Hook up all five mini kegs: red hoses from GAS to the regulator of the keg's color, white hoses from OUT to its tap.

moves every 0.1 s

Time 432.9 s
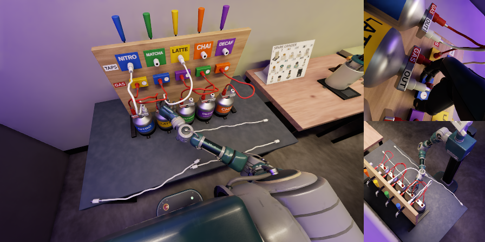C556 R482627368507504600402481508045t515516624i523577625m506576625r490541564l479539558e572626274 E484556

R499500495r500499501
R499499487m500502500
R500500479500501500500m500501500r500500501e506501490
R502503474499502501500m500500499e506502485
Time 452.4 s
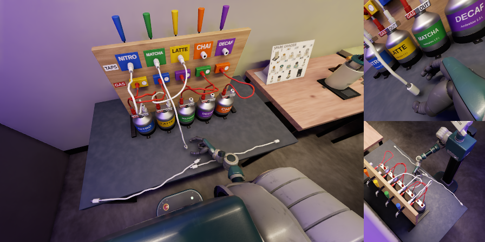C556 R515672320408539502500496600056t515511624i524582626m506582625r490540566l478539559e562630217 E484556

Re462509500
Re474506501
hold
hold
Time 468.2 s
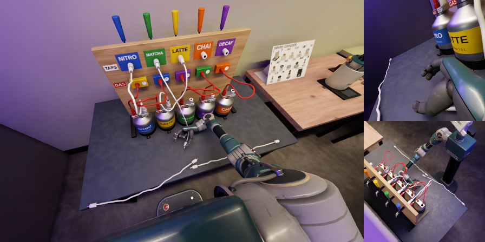C556 R500671326459542419409483538056t515511624i523582625m506582625r490541566l478539559e562625286 E484556

R508501502t501511499r500500499l500500499
R503497494t500502500i500498500m500499500r500499500l501500500
R494492481t500505500i500497500m500497500
R486487467t500498500i500499500m500499500r500500501
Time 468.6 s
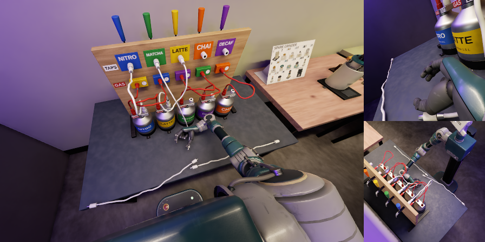C556 R500669321459542419409483538045t515518624i523577625m506578625r490540566l479539559e564626282 E484556

R481483458500500499500t500499500
R476479452500498497500
R473476448501496495500
R471475446502493493500
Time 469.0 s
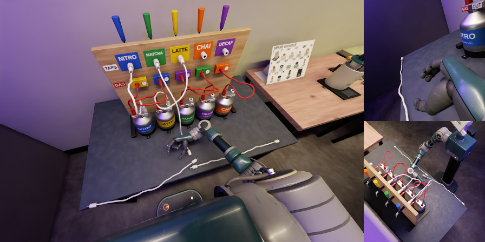C556 R489660301466546418406488533045t515516624i523577625m506577625r490540566l479539559e571629268 E484556

R471475447503490491500
R470474447505488488500
R470473447506487486500
R470472447507485484500
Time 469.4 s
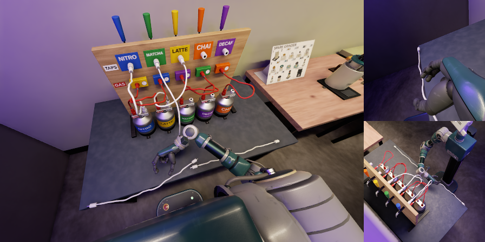C556 R477649278491556418401506514045t515516624i523577625m506577625r490540566l479539559e572629267 E484556

R471471447508484483500
R472469449509484482500
R475469454510485483500
R485474471509489488500
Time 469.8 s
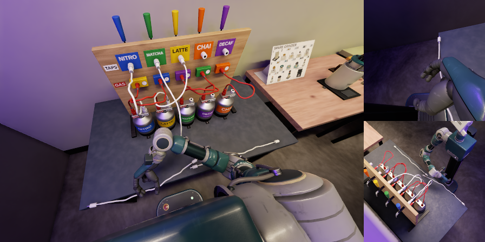C556 R468637258525565428405530494046t515516624i523577625m506577625r490540566l479539559e555631278 E484556

R497481491506493492500
R507488511506494492500e491485532
R513495528509493491500e501472548
R517504543513492491500e510459557
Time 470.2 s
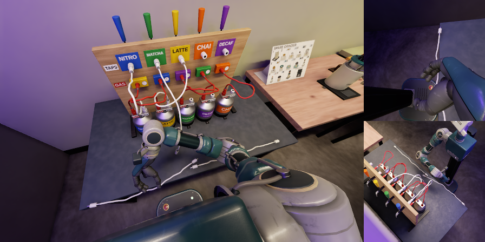C556 R472633266541569440410543489046t515516624i523577625m506577625r490540566l479539559e549624293 E484556

R518511551517493492500e513461546
R516517553520496496500e516472526
R512522550522500501500
R508525545524504508500
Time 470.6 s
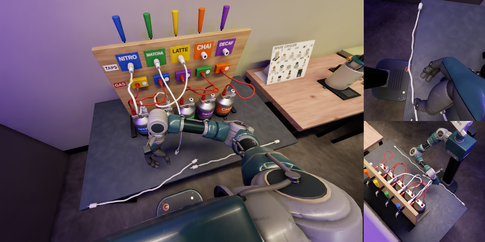C556 R479642290545582465412548501046t515516624i523577625m506577625r490540566l479539559e556611306 E484556

R504525541524507513500
R501525536521508517500e536506478
R498524532519509519500
R494524529516509518500
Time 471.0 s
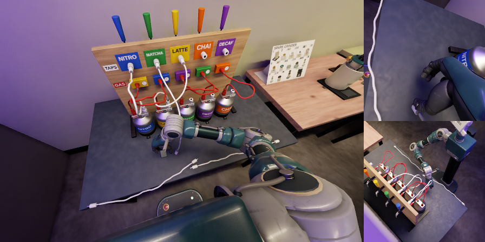C556 R478653307520597489405522524046t515516624i523577625m506577625r490540566l479539559e571612299 E484556

R489523527513508516500
R483519521510506512500
R479513515507504509500
R479505506
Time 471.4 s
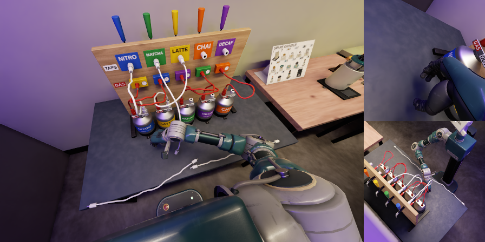C556 R471660316504600500405503532046t515516624i523577625m506577625r490540566l479539559e573616292 E484556

R483500500501501502500
R490499498501501501500
hold
hold
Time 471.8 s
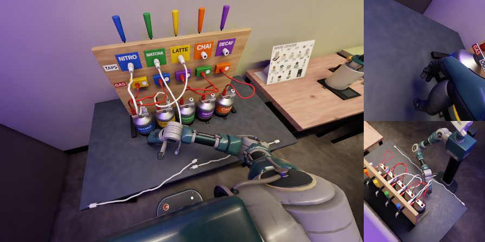C556 R467660316503600501406502533046t515516624i523577625m506577625r490540566l479539559e569618292 E484556

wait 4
R499499498
hold
hold
R500500499
hold
B500497500
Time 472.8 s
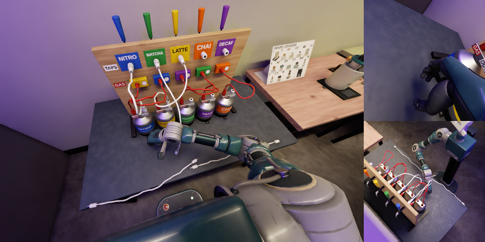C556 R468660316503600501406502533046t515516624i523577625m506577625r490540566l479539559e569618292 E484556

B500489500
B500478500
B500467500
B500458500
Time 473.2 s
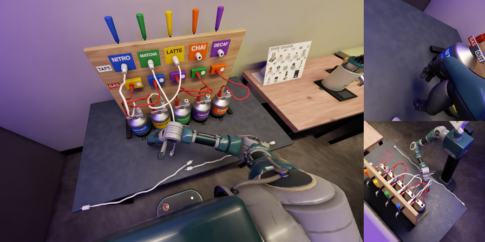C556 R468660316503600501406502533046t515516624i523577625m506577625r490540566l479539559e568618292 E484556

B500453501
B499452501
B499454500
B500460500
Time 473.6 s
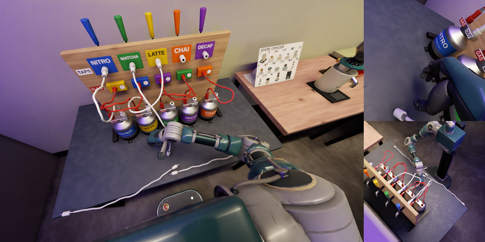C556 R467660316502600501406502533046t515516624i523577625m506577625r490540566l479539559e567618292 E484556

B500468500
B500478501
B500489500
hold
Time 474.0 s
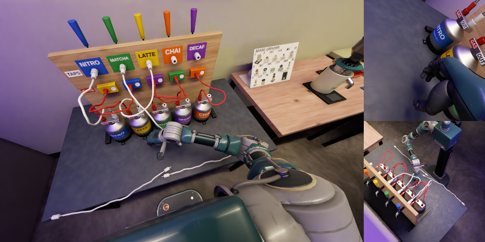C556 R467660316502600501406502533046t515516624i523577625m506577625r490540566l479539559e568618292 E484556

hold
hold
hold
hold
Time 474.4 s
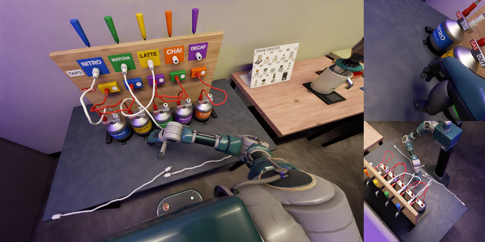C556 R468660316503600501406502533046t515516624i523577625m506577625r490540566l479539559e570618292 E484556

hold
hold
hold
R500506499
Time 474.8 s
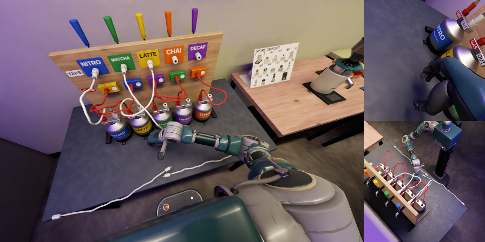C556 R467660316502600501406502533046t515516624i523577625m506577625r490540566l479539559e569618292 E484556

R500513499
R500516499
R499515499
R500514500
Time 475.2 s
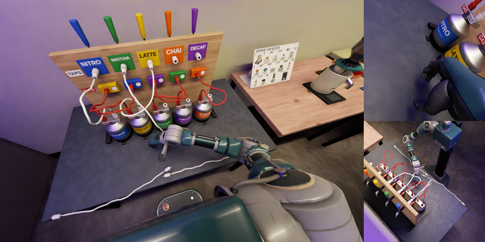C556 R468667316503600501406502533046t515516624i523577625m506577625r490540566l479539559e569619290 E484556

R500512499
R500507499501499500500
hold
hold
hold
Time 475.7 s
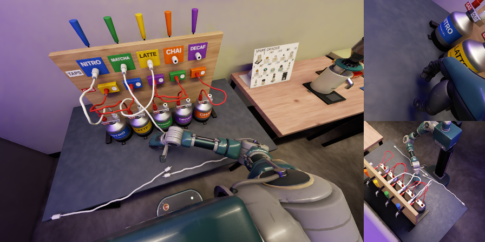C556 R468669316503600502405502532046t515516624i523577625m506577625r490540566l479539559e570620290 E484556

R499491499
R499482498
R499475496500501499500
R501473492500502498500
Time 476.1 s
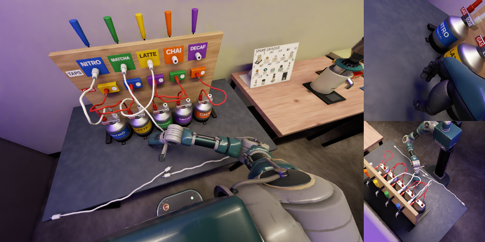C556 R468663316503600502406502533046t515516624i523577625m506577625r490540566l479539559e570619291 E484556

R503477484500504497500
R505485475501508496500
R508494464501513495500
R510499456501519495500
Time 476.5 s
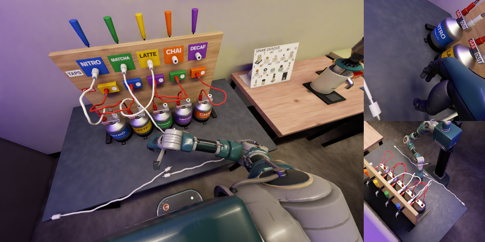C556 R471656305509600502411507544046t515516624i523577625m506577625r490540566l479539559e569622287 E484556

R511500454501524497500
R511500456501527500500
R511500460501528502500e496517457
R510500464501528503500e496514458
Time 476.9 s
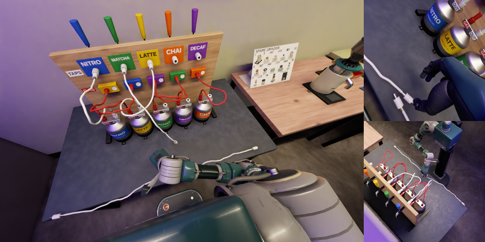C556 R476656287509600499434507575046t515516624i523577625m506577625r490540566l479539559e567630270 E484556

R508499469501526504500
R508499472502524504500
R507498474502520504500
R506497476501515503500
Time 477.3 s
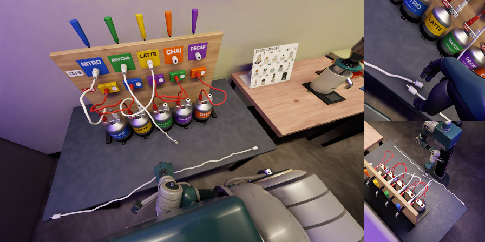C556 R479655275502600500465501594046t515516624i523577625m506577625r490540566l479539559e565634253 E484556

R505498481500509502500
R503498485500504501500
R501499492
R500500497
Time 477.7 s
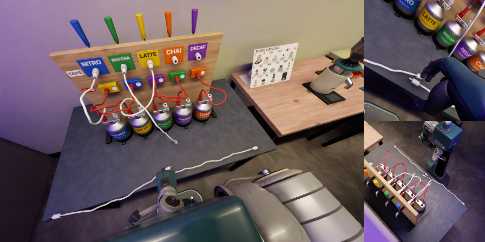C556 R481654269500600500474500596046t515516624i523577625m506577625r490540566l479539559e566634246 E484556

hold
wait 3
R498500500
hold
hold
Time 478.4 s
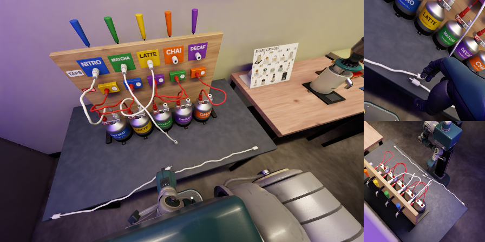C556 R481654268500600500473500596046t515516624i523577625m506577625r490540566l479539559e566634246 E484556

hold
R506499504t500495500i500505500m500505500e506498506
R511497509e513496509
R509500513e511495510
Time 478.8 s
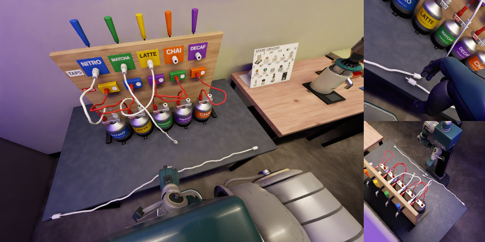C556 R484654271500600500473500596054t515512624i523581625m506581625r490540566l479539559e568634248 E484556

R502506515499500500500
R492514521496501499500
R484521526492501500500
R479524531486501502500
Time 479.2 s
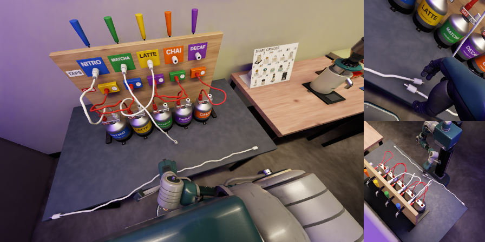C556 R480661281500600490474509596055t515512624i523582625m506582625r490540566l479539559e567634253 E484556

R481523532482501503500
R489515527485500503500
R499505520488500504500e503496516
R515493515487499507500
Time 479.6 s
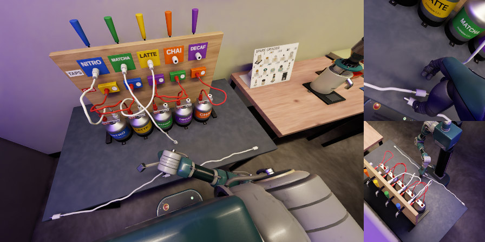C556 R477666291494595468473529592055t515512624i523582625m506582625r490540566l479539559e563634260 E484556

R528485514486497509500
R531485518486495512500
R527491524487495514500
R521499531488494516500
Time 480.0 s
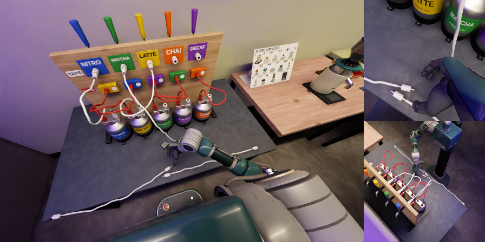C556 R489660300480584449460541582055t515512624i523582625m506582625r490540566l479539559e579626265 E484556

R516505536489493519500
R513508538491492521500
R511510537492492523500
R509511534494492524500
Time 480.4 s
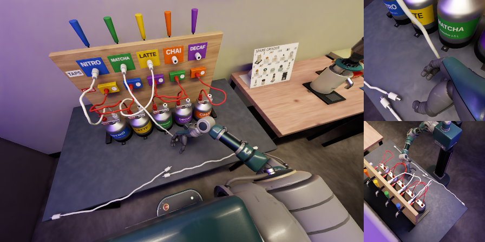C556 R494663316462566435438534571055t515512624i523582625m506582625r490540566l479539559e585621270 E484556

R506511532495493524500
R505511529497493523500
R504511528498494521500
R503511526499495516500
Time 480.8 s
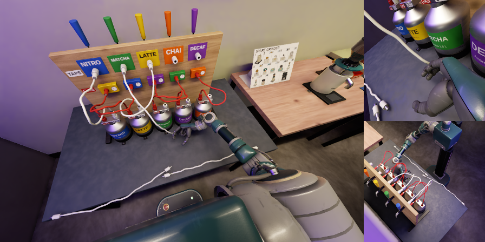C556 R496667329450548428424514563055t515512624i523582625m506582625r490540566l479539559e575624276 E484556

R501511523500496511500
R498510516500498506500
R497508508500499503500
R498504502
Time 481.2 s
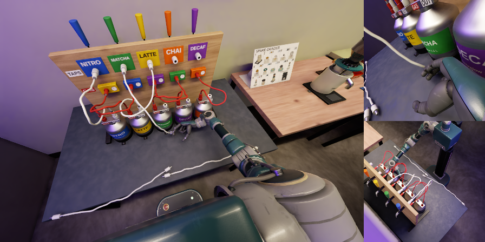C556 R496671335448543426421507560055t515512624i523582625m506582625r490540566l479539559e566625283 E484556

hold
hold
hold
R499500499
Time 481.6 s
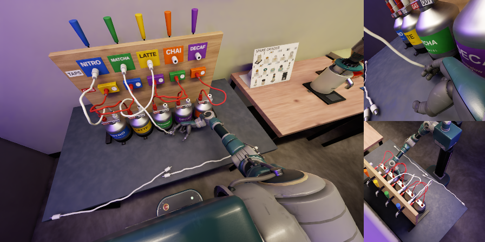C556 R496671335448543426421507560055t515512624i523582625m506582625r490540566l479539559e565625284 E484556

hold
R500498498501502500500t500502500i500498500m500499500
R501495496503505501500
R502494496506508503500
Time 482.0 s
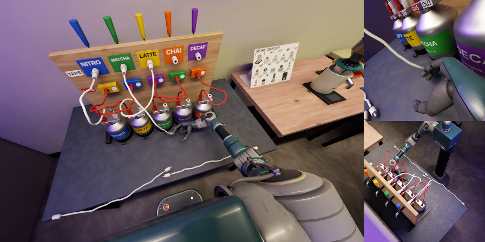C556 R496670335444545431424504564052t515513624i523580625m506581625r490540566l479539559e567626281 E484556

R501494499508511504500m500499500
R500496502509513504500
R499497504511515505500
R499499504512517506500
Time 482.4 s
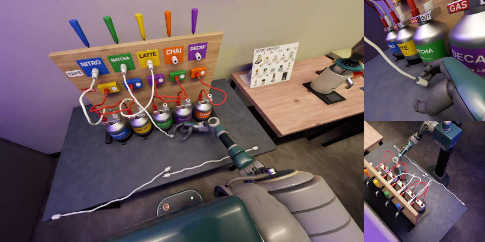C556 R495669337428550451439488578052t515513624i523580625m506580625r490540566l479539559e571629270 E484556

R498500504512518506500
R497501504512517506500
R497501504512517506500
R497502503512517505500
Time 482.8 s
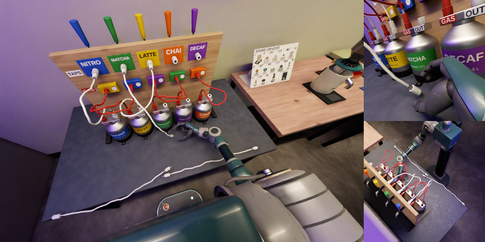C556 R494669341415549481463469587052t515513624i523580625m506580625r490540566l479539559e566634256 E484556

R497502502511516505500
R497502502509513504500
R497503503507511503500
R496504505505508502500e487503494
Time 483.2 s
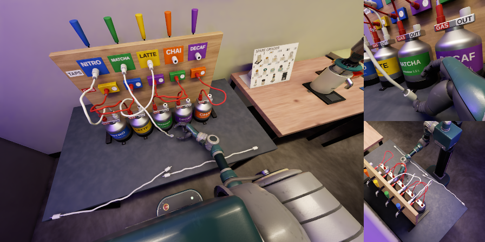C556 R493671344411545504482456588052t515513624i523580625m506580625r490540566l479539559e556637246 E484556

R494504506503504502500e496501505
R495502506
R497501503
hold
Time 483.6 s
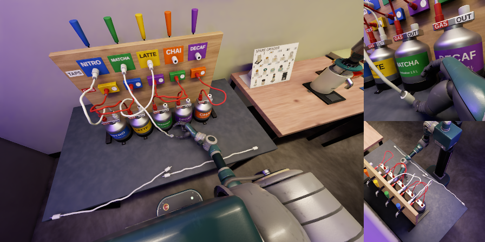C556 R492672346410544506484454587052t515513624i523580625m506580625r490540566l479539559e555637247 E484556

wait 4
R501499499
hold
hold
hold
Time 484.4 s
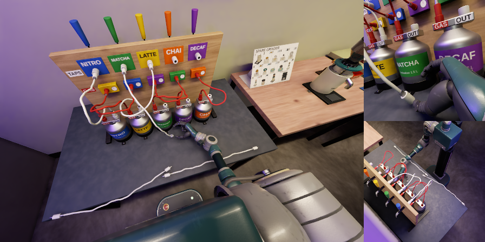C556 R492671346410544506484454587052t515513624i523580625m506580625r490540566l479539559e555637247 E484556

R498500496499495499500
R496501493497489499500
R495501493496486500500
R494501494495484500500
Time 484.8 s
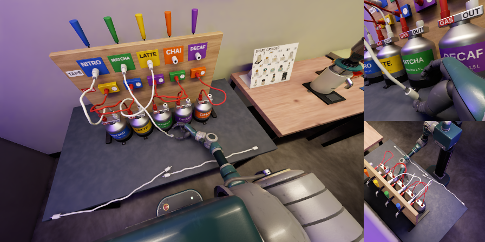C556 R491672343411544493472458586052t515513624i523580625m506580625r490540566l479539559e558636253 E484556

R493501495495484499500
R493501496496485499500
R493502495497488500500
R492502495498493500500
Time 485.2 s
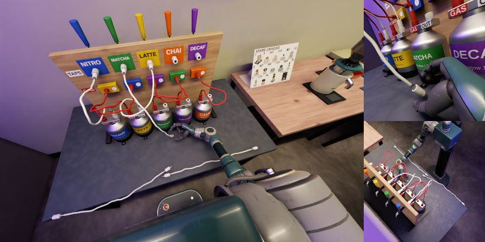C556 R488673341415543471454463581052t515513624i523580625m506580625r490540566l479539559e560634263 E484556

R494501496499497499500
hold
R500499500500500500500
hold
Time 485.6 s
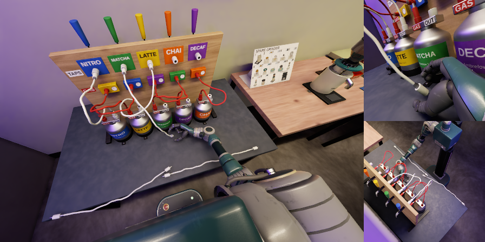C556 R487673340416544468451464580052t515513624i523580625m506580625r490540566l479539559e560634264 E484556

R499500499t500503500i500497500m500497500
R497501499t500505500i500495500m500492500
R495501499m500495500
R496500499t500504500i500496500m500495500
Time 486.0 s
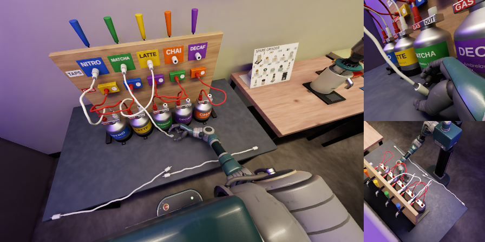C556 R486674340416543468451464580043t515517624i523576625m506574625r490540566l479539559e559634265 E484556

Rt500503500i500496500m500496500
Rt500503500i500496500
Rt500503500i500496500
Rt500500501i500501500
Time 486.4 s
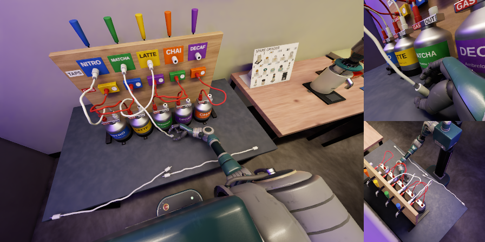C556 R485674340416543468451464580035t515521624i523571625m506571625r490540566l479539559e559634264 E484556

Rt500507499i500497500m500496499r500500499l500500499
Rt500502500i500498500m500498500r499500500l499500500
Rt500507500i500492500m500493500r499500500l500500501
Rt500510500i500489500m500489500r500500501l500500501
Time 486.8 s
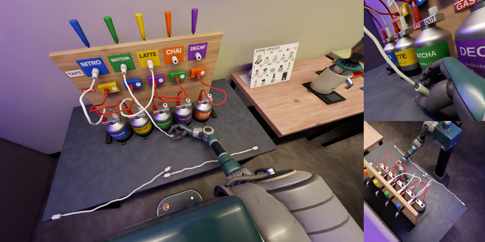C556 R485674340416543468451464580025t515526624i523566625m506566625r489540566l478539560e559634264 E484556

Rt500511500i500489500m500490500
Rt500504500i500495500m500495500
Rm500499499
Rt501517494i499493497m499492496r500500498l501500498
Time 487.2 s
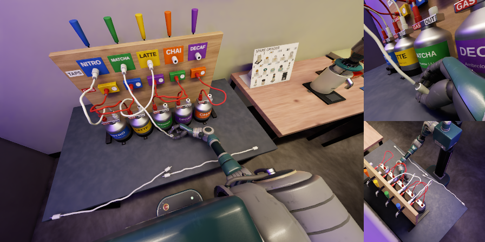C556 R485674340416543468451464580015t515530625i524560626m506560625r490540566l478539560e559634264 E484556

Rt503531487i498486494m499486493r500500497l501500497
Rt504535483i497483493m499483492
Rm499483491r500500497l501500497
Rt504534484i496482493m499482491r500500497
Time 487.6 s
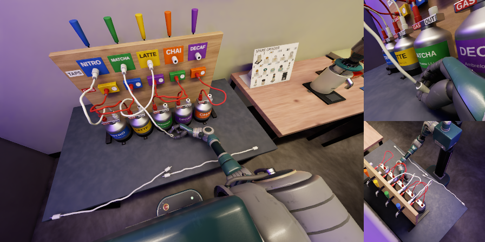C556 R485674340416543468451464580011t515534624i524560625m505560625r490540563l479539556e559634264 E484556

Rt504533484l501500498
Rt504532485r500500497l500500498
Rt504530486i498483493m500483492l500500498
Rt503529487i499483493m500484492r500500497l500500498
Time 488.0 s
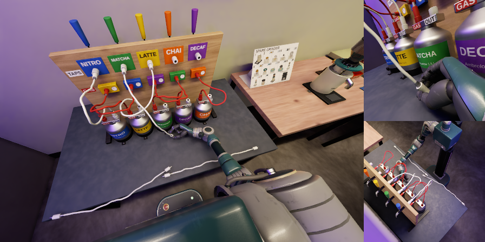C556 R485674340416543468451464580011t515533624i522560625m506559625r490540560l479539554e559634264 E484556

Rt503528488i499484494m499485493r500501497l500501498
Rt503527489i499485494
Rt503526489l500501499
Rt502525490i497486495m500486493r499501499l500501499
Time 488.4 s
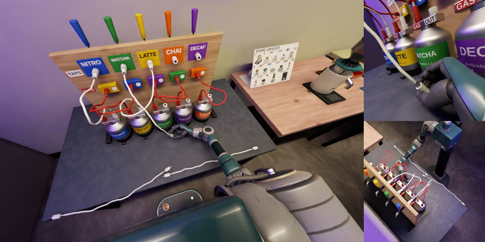C556 R485674340416543468451464580011t515533624i524560625m505559625r490541557l479540552e559634264 E484556

Ri497487495
Rt502525490m500487494r500501499l500501499
Re504499502
Rt502524491r500502499e512496506
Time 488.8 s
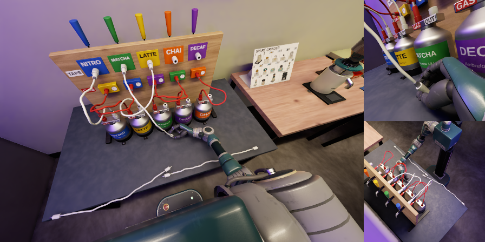C556 R485674340416543468451464580012t515533624i524560625m507560625r490542556l478542551e559634265 E484556

Re518492510
R500500499e520490512
Re519490513
Re517489513
